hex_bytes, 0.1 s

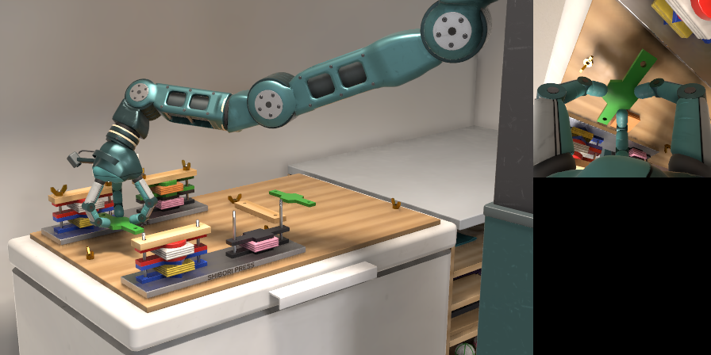R -285 552 1619, 0 100 0, 73 0 68, 42, tips 0 -32 138, 24 14 136, -24 14 136. Base. Camera 618, 0 27 96, 100 1 0

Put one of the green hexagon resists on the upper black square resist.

7FA80579D800800800D0780080D8017F37F380180D7F3801800800800
